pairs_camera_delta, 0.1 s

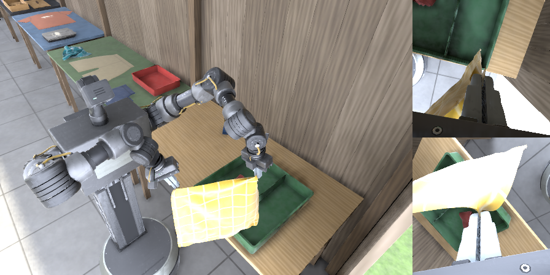R -116 175 999, 41 63 66, -90 41 16, 2. L 204 143 1044, 19 71 68, 69 39 -60, 2. Base. Camera 1252, 1 -75 -66

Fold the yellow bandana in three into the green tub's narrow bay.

R: position x=-3 y=-4 z=+1 rotation rx=-0.2 ry=+0.1 rz=-0.1 grip=-2 | L: position x=-2 y=-4 z=+1 rotation rx=-0.2 ry=+0.2 rz=-0.1 grip=-2 | base forward=+7 left=+0 turn_left=+0.7
